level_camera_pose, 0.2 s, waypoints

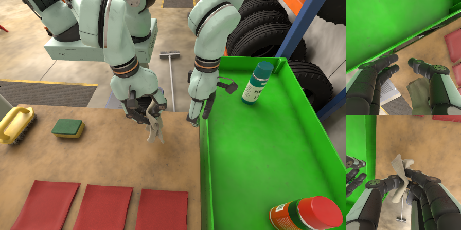R -77 408 306, 17 99 1, -98 17 -5, 0, tips 0 -9 177, 15 8 178, -15 8 178. L 76 432 316, -1 99 -14, -47 -13 -87, 23, tips 0 23 177, 15 -22 178, -15 -22 178. Camera 1345, -2 80 60, 100 2 0
R481602327517599501402517495000t500500500i500500500m500500500 L519608329499599486453487413023t500500500i500500500m500500500

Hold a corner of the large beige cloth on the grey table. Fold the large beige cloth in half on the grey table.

R480604327519598501402519495000t500529483i500479489m500477488
